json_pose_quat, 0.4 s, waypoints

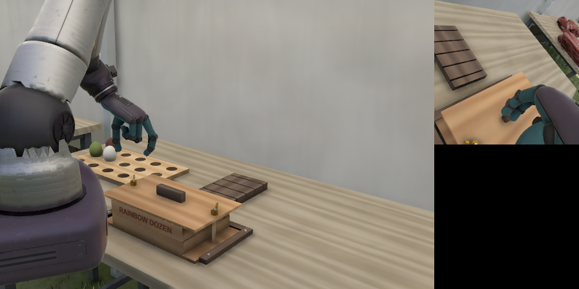R 282 394 177, 0 0 -100, 84 -54 -1, 59, tips 15 10 125, 23 84 126, 6 84 125, -10 40 66, -21 39 60. Base. Camera 69 -653 515, 37 88 -29, 93 -37 3
{"arm": {"position": [0.282, 0.394, 0.177], "rotation": [0.003, -0.878, -0.479, 0.001], "gripper": 0.059, "thumb": [0.015, 0.010, 0.125], "index": [0.023, 0.084, 0.126], "middle": [0.006, 0.084, 0.125], "ring": [-0.010, 0.040, 0.066], "little": [-0.021, 0.039, 0.060]}, "base": [0.000, 0.000, 0.000]}

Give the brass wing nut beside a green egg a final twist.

{"arm": {"position": [0.277, 0.385, 0.224], "rotation": [-0.003, -0.766, -0.643, 0.000], "gripper": 0.060, "thumb": [0.015, 0.009, 0.125], "index": [0.023, 0.085, 0.126]}, "base": [0.001, 0.000, 0.000]}
